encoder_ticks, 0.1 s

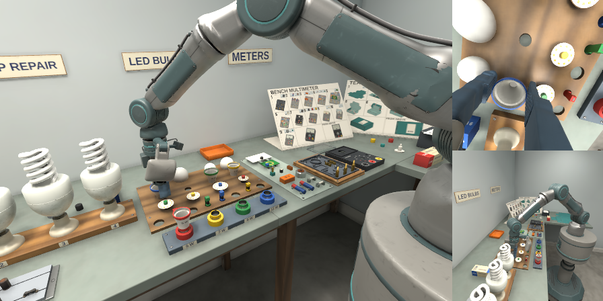R joints -37 51 76 0 53 -53, 560 406 31, 0 0 -100, -100 -1 0, 55. Torso joints 136. Base. Camera -42 502 385, 82 -43 -37, -48 -87 -6
1622,2632,2910,2049,2648,1446,55,136,0,0,2048

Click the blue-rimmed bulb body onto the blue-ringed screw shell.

1622,2628,2911,2049,2651,1446,41,136,0,0,2048
